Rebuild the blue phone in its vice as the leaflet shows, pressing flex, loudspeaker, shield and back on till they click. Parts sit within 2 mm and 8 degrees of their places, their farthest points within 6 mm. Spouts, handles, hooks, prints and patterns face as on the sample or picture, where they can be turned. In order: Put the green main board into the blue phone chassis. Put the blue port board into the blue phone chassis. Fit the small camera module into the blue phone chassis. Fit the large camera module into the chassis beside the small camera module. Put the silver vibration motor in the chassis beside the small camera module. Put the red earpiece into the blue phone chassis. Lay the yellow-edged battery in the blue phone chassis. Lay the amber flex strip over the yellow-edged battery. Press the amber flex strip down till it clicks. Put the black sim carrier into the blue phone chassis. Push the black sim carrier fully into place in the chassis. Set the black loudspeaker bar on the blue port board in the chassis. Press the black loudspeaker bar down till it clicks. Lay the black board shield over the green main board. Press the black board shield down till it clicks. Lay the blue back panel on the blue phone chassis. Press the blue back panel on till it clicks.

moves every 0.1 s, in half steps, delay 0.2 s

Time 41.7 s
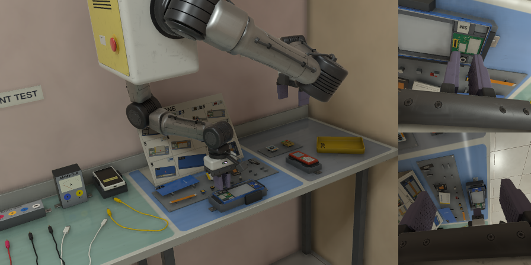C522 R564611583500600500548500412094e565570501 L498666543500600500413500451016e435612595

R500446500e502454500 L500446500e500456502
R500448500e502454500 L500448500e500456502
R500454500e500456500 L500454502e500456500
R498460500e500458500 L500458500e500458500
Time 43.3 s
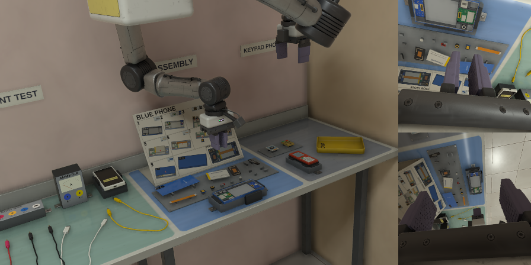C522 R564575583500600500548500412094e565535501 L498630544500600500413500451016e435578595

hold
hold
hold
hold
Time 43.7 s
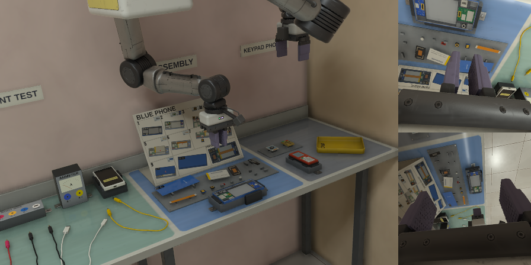C522 R564574583500600500548500413094e565533501 L498629544500600500413500451016e435575595

B500500494
B499500483
B499500469
B499500457
B498500447
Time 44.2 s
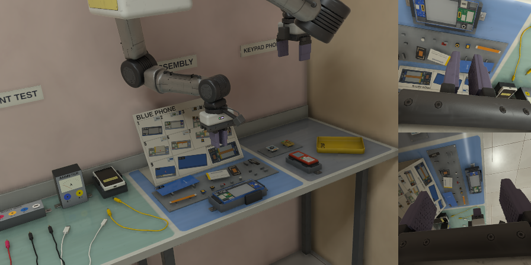C522 R565574579500600500546500411094e564533496 L498629542500600500411500454016e438575596

B497500438
B497500431
R500500500 B498499425
B498499422
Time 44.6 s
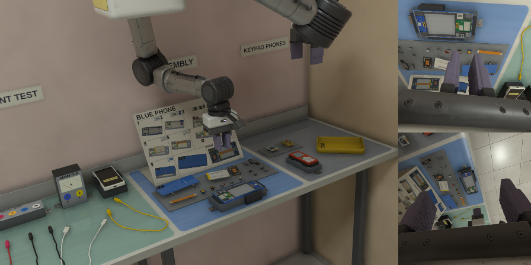C522 R572574563500600500533500406094e559533482 L500629535500600500406500467016e447575597

B497500421
B497499422
B497498424
B498499429
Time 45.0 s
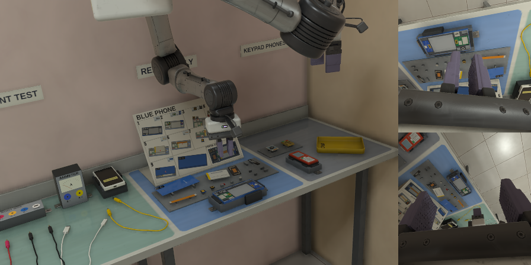C522 R577574534500600500511500401094e547533459 L502629524500600500401500489016e463575595

B498499437
B499499446
B499499456
B499500467
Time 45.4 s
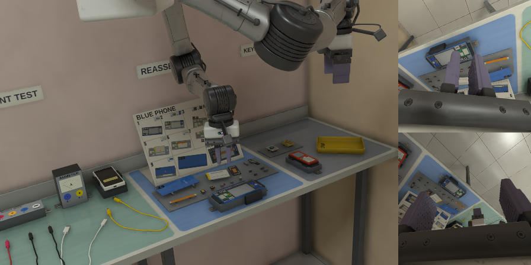C522 R576574505500600500488500401094e528533436 L500629511500600500401500512016e480575589

B499500480
hold
hold
hold
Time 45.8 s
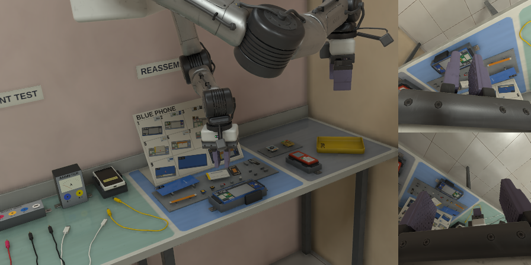C522 R574574494500600500480500402094e522533431 L499629507500600500402500520016e485575587

hold
hold
L498508510500498500513
L495518522500494500500
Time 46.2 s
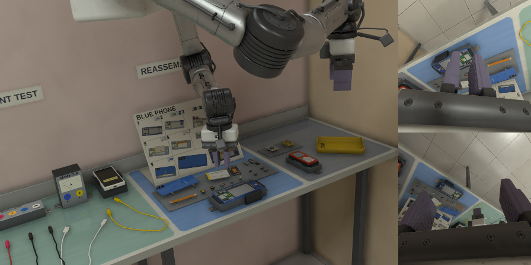C522 R574574494500600500480500402094e522533431 L499629507500600500402500520016e485575587

L493532541500488500500
L491544558500484500500
L489558572500476500500
L486564580500470500500
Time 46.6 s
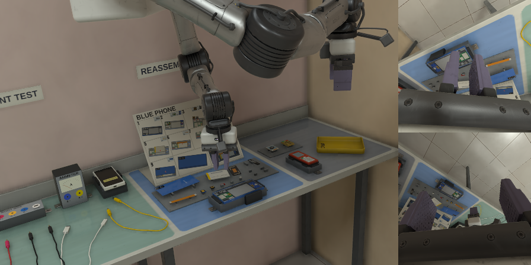C522 R574574494500600500480500402094e522533431 L498634513500600500401500514023e483575591

L487566582500468500500
L488566584500466500500
L488564584500464500500
L486564585500464500500
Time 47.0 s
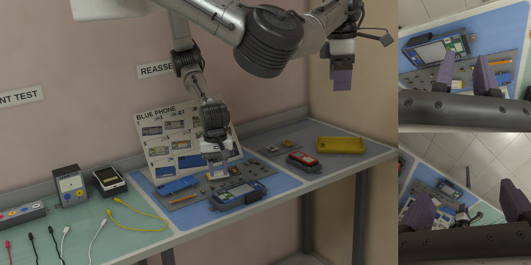C522 R574574494500600500480500402094e522533431 L495647530500600500400500493029e476572602

L485566583500466500500
L487566582500468500500
L487560578500472500500
L490554571500476500500
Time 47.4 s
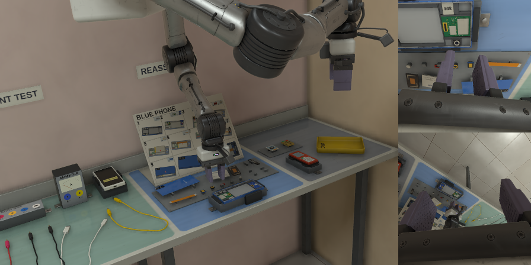C522 R574574494500600500480500402094e522533431 L492661548500600500405500467029e469570610

L492542553500484500500
L494528534500490500500
L495514518
L498508510
